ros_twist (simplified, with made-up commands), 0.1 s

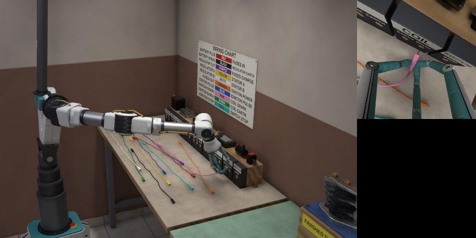R 720 -651 56, 36 -5 -93, -12 -99 0, 5, tips 0 -18 198, 6 1 200, -2 2 199. Base. Camera -322 -2151 997, 44 83 -34, 88 -47 0

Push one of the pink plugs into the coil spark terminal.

twist: {linear: {x: 0.031, y: 0.007, z: 0.005}, angular: {x: 0.01, y: 0.00, z: -0.13}}
gripper: {position: 0.022}
thumb: {thumb_x: 0.000, thumb_y: 0.018, thumb_z: -0.005}
index: {index_x: -0.019, index_y: -0.009, index_z: -0.015}
middle: {middle_x: 0.019, middle_y: -0.014, middle_z: -0.010}
cmd_vel: {linear: {x: 0.000, y: 0.000}, angular: {z: 0.00}}
